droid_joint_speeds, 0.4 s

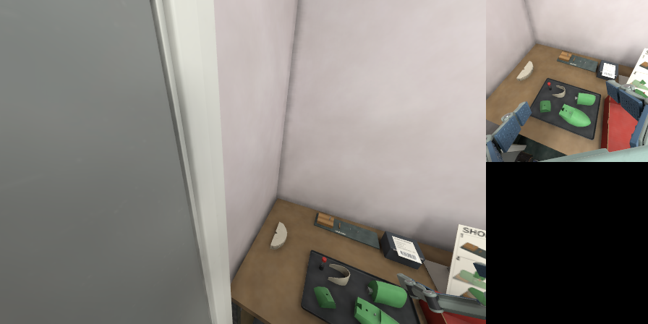R joints 5 -30 -29 142 39 40 85, 376 -80 1194, 72 24 -65, 48 -85 23, 138. Torso joints 384. Base. Head 29 26. Camera 2 181 1552, 79 43 -44, 48 -88 0

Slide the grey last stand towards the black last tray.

[0.00, 0.00, 0.01, 0.00, 0.00, -0.01, 0.01, 0.00, 0.000, 0.012, 0.017, 0.048, 0.00, 0.00]
